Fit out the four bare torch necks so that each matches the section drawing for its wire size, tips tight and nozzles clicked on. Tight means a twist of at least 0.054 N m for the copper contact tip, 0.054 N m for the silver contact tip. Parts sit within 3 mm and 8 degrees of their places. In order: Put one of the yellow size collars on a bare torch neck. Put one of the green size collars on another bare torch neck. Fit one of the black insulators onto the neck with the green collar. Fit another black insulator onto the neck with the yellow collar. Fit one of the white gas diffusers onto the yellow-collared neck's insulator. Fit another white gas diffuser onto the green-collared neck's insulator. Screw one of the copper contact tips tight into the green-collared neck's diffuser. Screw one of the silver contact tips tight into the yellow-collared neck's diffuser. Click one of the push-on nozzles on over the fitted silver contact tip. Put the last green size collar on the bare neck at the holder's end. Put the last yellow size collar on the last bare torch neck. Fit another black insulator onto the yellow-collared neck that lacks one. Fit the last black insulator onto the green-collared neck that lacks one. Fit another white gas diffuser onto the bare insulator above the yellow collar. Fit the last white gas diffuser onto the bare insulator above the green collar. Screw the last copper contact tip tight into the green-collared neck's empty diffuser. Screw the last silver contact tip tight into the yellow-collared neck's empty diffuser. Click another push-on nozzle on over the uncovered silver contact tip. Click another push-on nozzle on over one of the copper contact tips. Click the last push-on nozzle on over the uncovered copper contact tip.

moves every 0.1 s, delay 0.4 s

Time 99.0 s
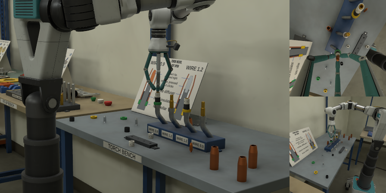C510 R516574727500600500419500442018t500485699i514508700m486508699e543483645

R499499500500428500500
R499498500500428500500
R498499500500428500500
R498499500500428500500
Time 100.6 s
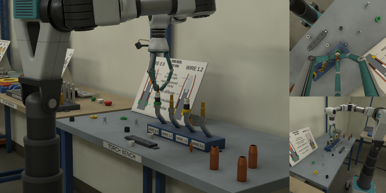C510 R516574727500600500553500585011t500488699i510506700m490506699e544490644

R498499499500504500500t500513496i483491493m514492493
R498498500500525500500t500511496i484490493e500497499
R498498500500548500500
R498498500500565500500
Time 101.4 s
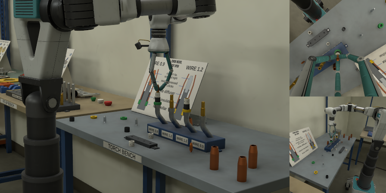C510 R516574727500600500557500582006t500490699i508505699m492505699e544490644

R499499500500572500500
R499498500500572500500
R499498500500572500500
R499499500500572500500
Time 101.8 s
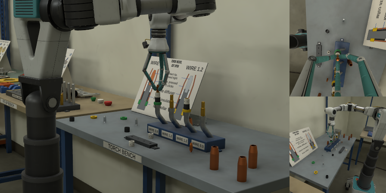C510 R516574727500600500600500508006t500490699i508505699m492505699e544488644

R499499500500573500500e499495501
R499499500500573500500
R499499500500572500500
R499499500499572500500
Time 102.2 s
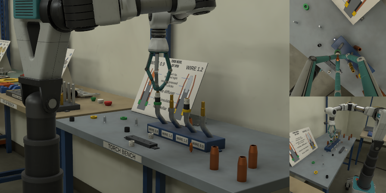C510 R516574727500600500569500428006t500491699i508505699m492505699e544487644

R499499500499572500500e499493500
R499499500499572500500
R499499500500572499500
R499499500500572499500
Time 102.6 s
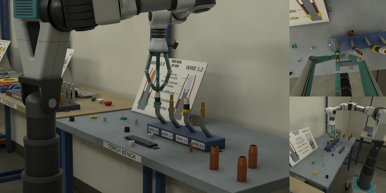C510 R515574727500600501488501401006t500491699i508505699m492505699e544485644

R498499500500572500500
R499499500500573500500e499493499
R499499500500573500500
R498499500500572500500
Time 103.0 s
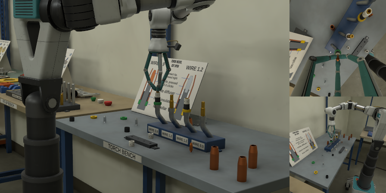C510 R516574727500600500415500447006t500491699i507505699m492505699e543482645

R498499500500568500500t500511496i484490493m515492493
R499499500500548500500t500504499i494497498m505497498
R499499500500525500500t500499500i500501500m499500500
Rt500499500i501501500m499501500
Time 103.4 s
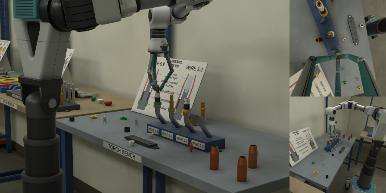C510 R516574727500600500406500533006t500491699i508506699m492505699e542480645

Rt500498500i501501500m498501500
Rt500498500i501501500m498501500
R498499500t500497500i502502500m497501500
Rt500498500m498501500
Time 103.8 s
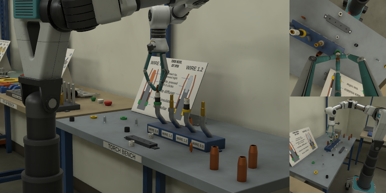C510 R516574727500600500444500583008t500490699i509506700m492506699e542478645

R498498500500496500500i502501500m498501500
R498498500500476500500t500499500e501501498
R498499500500454500500
R498499500500439500500t500499500i501499499m499500500
R499499500500434500500t500499500
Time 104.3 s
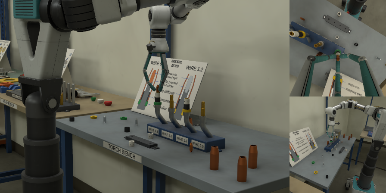C510 R516574727500600500445500583015t500486699i512508700m488507699e542479645

R499499500500432500500
R499499499500432499500e502505497
R498499500500432499500
R498499500500432499500
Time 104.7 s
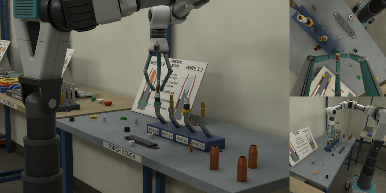C510 R515574727500600500414500551017t500485699i513508700m487508699e542480645

R498499500500432500500
R499499500500432500500
R499499500500432500500e502506497
R498499500500432500500
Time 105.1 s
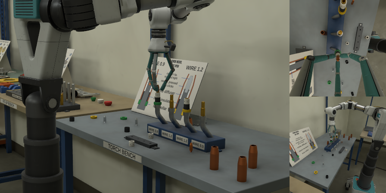C510 R516574727500600500404500471018t500485699i513508699m486508699e543482645

R498499500500432500500
R498499500500432500500
R499499500500432500500e501503498
R499498500500431500500
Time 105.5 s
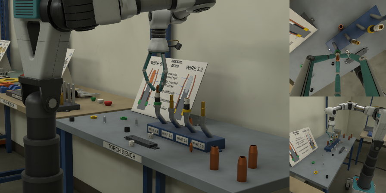C510 R516574727500600500458500409018t500485699i513508699m486508699e543484644

R498499500500431500500
R498499500501432500500
R499499500500432500500
R499499500500432500500
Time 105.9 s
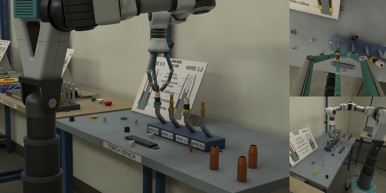C510 R516574727500600500540500408018t500485699i513508699m486508699e544486644

R498499500500432500500e501503498
R498499500500432500500
R498498500500432500500
R499499500500432500500t500502500i498499500m502499500
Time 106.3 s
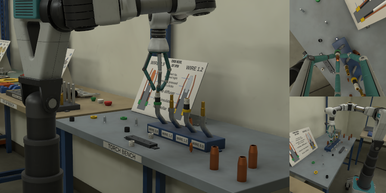C510 R516574727500600500595500469018t500485699i513508699m486508699e544488644

R499499500500432500500t500504500i497498500m504498500
R498499500500435500500i497498500e501503498
R498499500500455500500t500504500i497498500m504498500
R498499500500477499500t500504500i496498500m504497500
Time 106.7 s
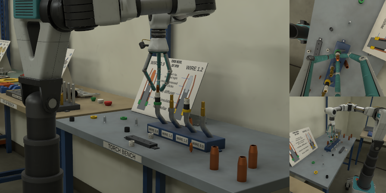C510 R516574727500600500587500550018t500485699i513508699m486508699e544489644

Rt500500501m504497500
Rt500504498i495497498m506497497
R499499500500500500500t500512495i486492494m515492493
Rt500519492i477486489m524487488
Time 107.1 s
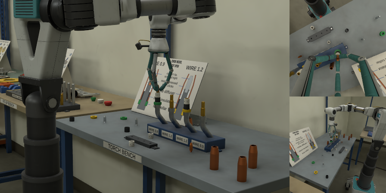C510 R516574727500600500529500596010t500489699i510506699m490506699e544490644

R499499500500504500500t500519492i476485488m525486488
R498499500500524500500
R498499500500547500500
R498498500500562500500e500498499
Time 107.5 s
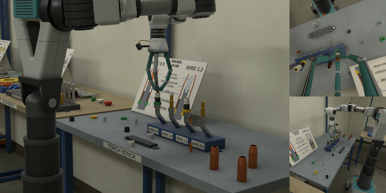C510 R516574727500600500522500597007t500490699i509505699m492505699e544490644

R498498500500568500500i475487488m523485488
R498498500500569500500
R498499501500569500500e500496499
R498499501500569500500
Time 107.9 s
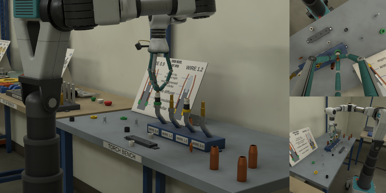C510 R516574727500600500546500589005t500491698i509504699m493505699e544490644

R498499501500570500500i474489487m521484488
R499499501500570500500
R499499501500570499500e500496499
R499498500500570499500
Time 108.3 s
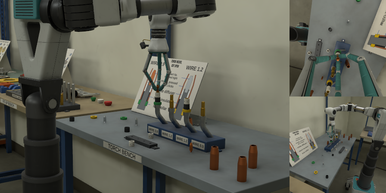C510 R516574727500600500597500525005t500491698i509503699m494505699e544489644

R499498500500569499500
R499499500500569500500e500495498
R499499500500570500500
R499499500500570500500
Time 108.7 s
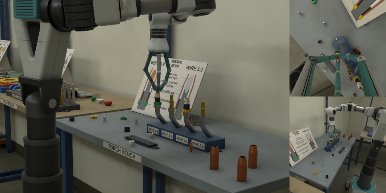C510 R515575727500600500582500443005t500491698i509504699m493505699e544488644

R499498500500570500500
R499499500500569500500e499494500
R499499500500568499500i474489488m522483488
R499498500500560499500
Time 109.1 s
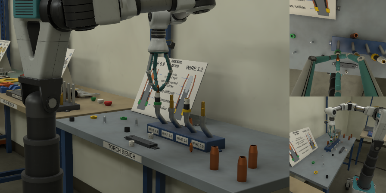C510 R515575727500600500510500401005t500491698i509504699m493505699e544486644

R499498499500551500500
R499499499500541500500
R499499499500533500500
R499498499500527500500
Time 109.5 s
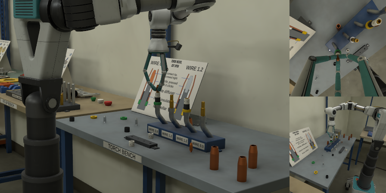C510 R515575727500600500432500427005t500491698i509504699m493505699e543483645

R499498499500522500500
R499499499500518500500t500517493i473491488m520481488
R499499499500513500500
R498498499500508500500
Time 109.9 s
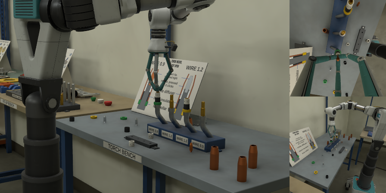C510 R515575727500600500404500474005t500491698i509504699m493505699e543482645

Ri472492487m519479488
hold
hold
Rt500513495i479493491m515485491
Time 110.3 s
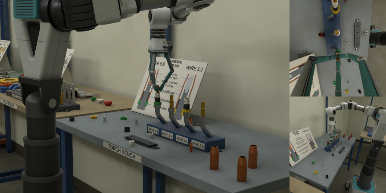C510 R516575727500600501400500497005t500491698i510503699m494506699e543482644

Rt500504499i492498498m505494498
R499499499499499500500t500499500i501500500m499500500
Rt500499500i501501500m499500500
Rt500498500i501501500m499500500
R498498500t500501500i499500500m501499500
R498490500t500498500i502501500m498500500
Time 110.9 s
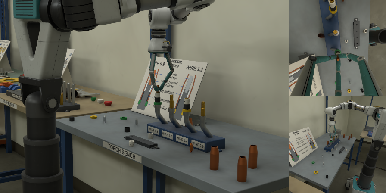C510 R516575727500600501400500501006t500491698i510503699m494506699e543482644

R498482501t500495500i504503500m494502499
R495476505500495499500t500493500i504504500m492501499
R492477511500487499500t500496501m495501500e495489508
R486490521500473500500e492497520
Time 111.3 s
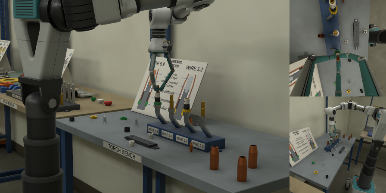C510 R516575727500600500400500500010t500489698i511504699m492508700e543482645

R482507530500459500500
R479520534500448500500i500501500
R479527534500441500500
R481528531501438500500
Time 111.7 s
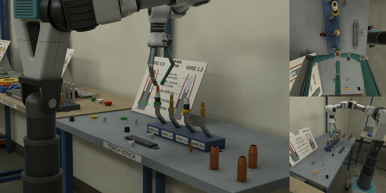C510 R515568728500600500400500494022t500483699i515508699m485509699e542479646

R482529529501436500500
R483529527501435500500
R483529527501435500500e485522526
R483529527501436500500e483521527
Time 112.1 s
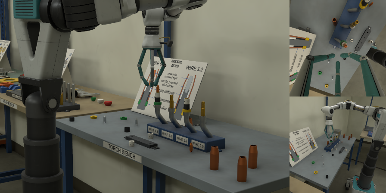C510 R508573740500600499420499440022t500483699i515509699m485509699e538483658

R483531527501436500500
R483534528501436500500
R483536529501438500500
R484535526501447500500
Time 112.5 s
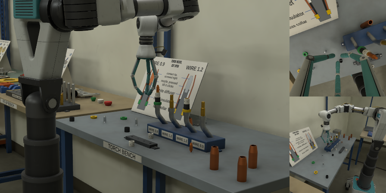C510 R503584750499600499487499401022t500483699i515509699m485509699e532492668

R486533521501458499500
R490526513501474499500
R495519507501487499500
R498510502
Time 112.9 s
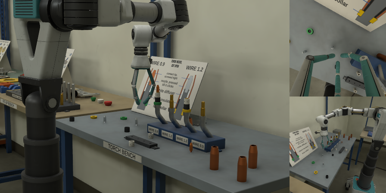C510 R497596760499600499561500420022t500483699i515509699m485509699e525501678

R499504500501499500500
hold
hold
hold
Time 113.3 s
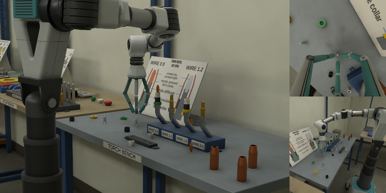C510 R494606766500600499586499449022t500483699i515509699m485509699e519508684

R498504500500502500500
R498510499500503500500
R498519499500503500500
R498524500
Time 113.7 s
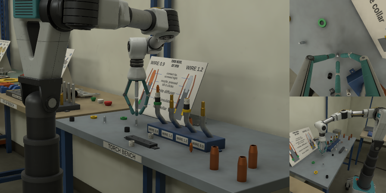C510 R494607766500600500587500450022t500483699i515509699m485509699e519509684

R499521500
R499513500
hold
R499501500
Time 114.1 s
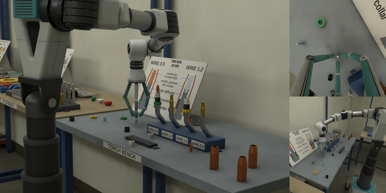C510 R494611766500600500585500448022t500483699i515509699m485509699e518511684

hold
Rt500505500i496498500m504498500
hold
Rt500505500m504498500
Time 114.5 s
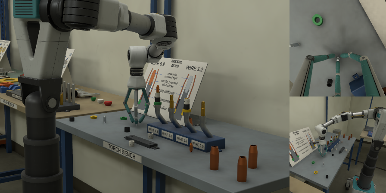C510 R494617766500600500585500448022t500483699i515509699m485509699e517515685

Rt500505500i496498500m503497500
Rt500505500m503497500
Rt500505500i496498500m504498500
Rt500503499i497498499m503498499
Rt500508496i490493495m511494495
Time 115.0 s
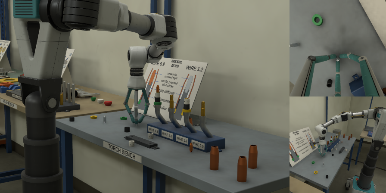C510 R494617766500600500585500447013t500488699i512507699m488507699e517515685

Rt500514494i482489492m518489492
Rt500516493i480488490m520488490
Ri480489491m519488491
Rt500515494
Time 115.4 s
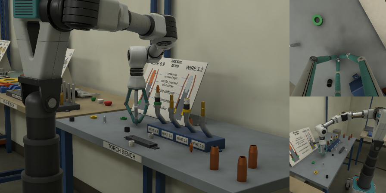C510 R494617766500600500585500447008t500491700i510506700m490506700e517515685

hold
hold
R498490500
R499479499500499500500
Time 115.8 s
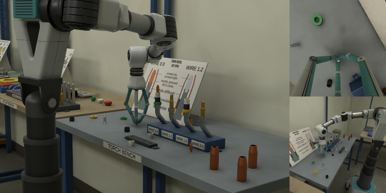C510 R494617766500600500585500447006t500493698i508505699m491505699e517515685

R500461498500495500500
R501448496500490500500
R504435492500484500500
R506429487499480500500
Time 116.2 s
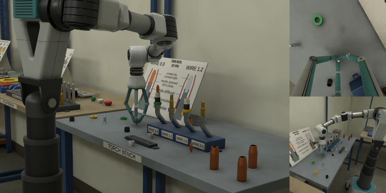C510 R494615766500600500585500448006t500493698i508506699m491505699e517514684

R511427479499476500500
R516430472499473500500
R522437462500471500500e527463462
R527444455500470500500
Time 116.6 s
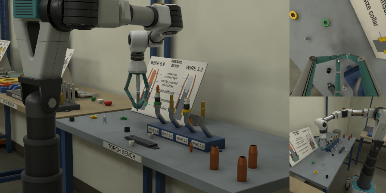C510 R495597764500600501591500460006t500493698i508506699m491505699e521505682

R532455447499469500500
R535464442499468500500
R537475439498467500500
R538481437499467500500
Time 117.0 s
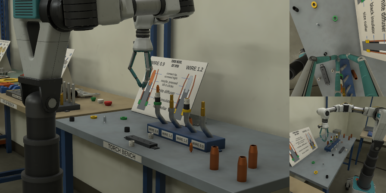C510 R501573753500600501600500492006t500493698i508506699m491505699e530491672

R539486436499468500500
R539488435499469500500e516500430
R539492435499471500500e511502431
R538497436499473500500t500514495m520488491e507506430
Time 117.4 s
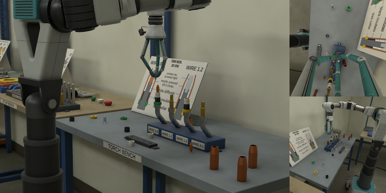C510 R515561733500600501595499532006t500493698i508506699m491505699e541483650

R535506441499477500500e503511437
R531514449499481500500e500513445
R522522463499486499500
R514527476499490499500
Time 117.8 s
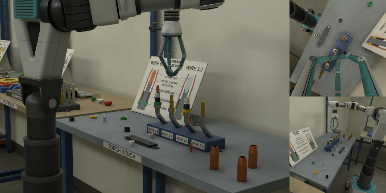C510 R529557709500600501577499564005t500493698i508506699m491505699e547483625

R506525488499494499500
R501519495499497500500
R499510499
hold
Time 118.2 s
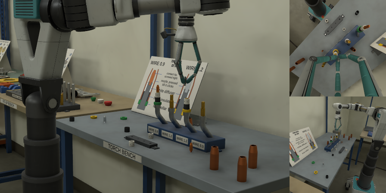C510 R540563692500600501560499580006t500493699i508505699m491505699e548487605

hold
hold
hold
hold
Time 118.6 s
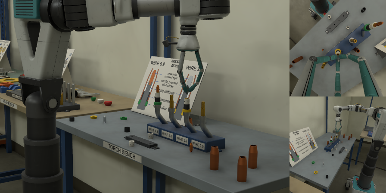C510 R542570690500600500557500582006t500493699i508505699m491505699e548491602

hold
R498502499503500497500
R497504498505500496500
R496507498505500496500
R497507499
R499507501
R499505501
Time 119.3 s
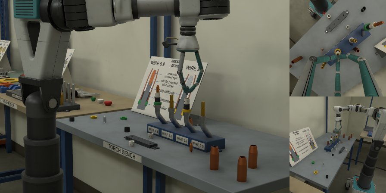C510 R542570690501600502557498582006t500493699i508505699m491505699e548491601

hold
R498500500500504500500
R498500501500524500500
R498500502500548500500e501498504
